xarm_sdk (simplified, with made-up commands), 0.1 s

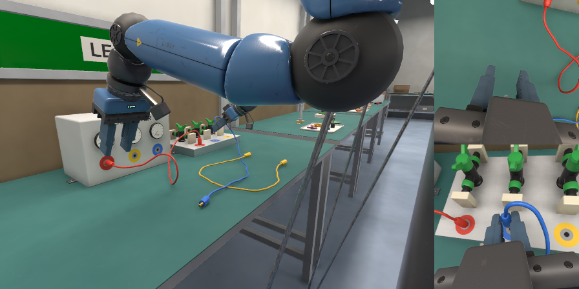R 618 -314 898, 75 21 -62, 26 -96 -1, 15. L 438 240 954, 43 3 -90, 2 -100 -2, 34. Base. Camera -31 474 1078, 61 -75 -25, -77 -63 -1
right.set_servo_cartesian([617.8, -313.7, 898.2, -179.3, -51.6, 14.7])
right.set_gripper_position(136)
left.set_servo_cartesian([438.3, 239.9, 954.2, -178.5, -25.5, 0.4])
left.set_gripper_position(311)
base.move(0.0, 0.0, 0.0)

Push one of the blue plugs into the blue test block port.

right.set_servo_cartesian([618.0, -313.7, 892.8, -180.5, -51.7, 15.9])
right.set_gripper_position(3)
left.set_servo_cartesian([438.3, 240.0, 954.2, -178.5, -25.5, 0.4])
